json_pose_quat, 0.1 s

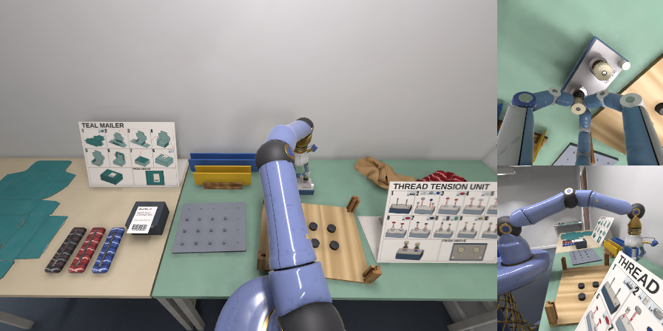R 598 -277 82, -1 -1 -100, -96 29 1, 19, tips 0 -19 132, 12 9 132, -11 15 133. Base. Camera 18 125 789, 69 -22 -69, -31 -95 0
{"arm": {"position": [0.598, -0.277, 0.082], "rotation": [0.006, 0.597, -0.802, 0.001], "gripper": 0.019, "thumb": [0.000, -0.019, 0.132], "index": [0.012, 0.009, 0.132], "middle": [-0.011, 0.015, 0.133]}, "base": [0.000, 0.000, 0.000]}

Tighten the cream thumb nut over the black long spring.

{"arm": {"position": [0.599, -0.275, 0.082], "rotation": [0.006, 0.599, -0.800, -0.001], "gripper": 0.022, "thumb": [0.000, -0.022, 0.132], "index": [0.013, 0.009, 0.132], "middle": [-0.014, 0.014, 0.133]}}
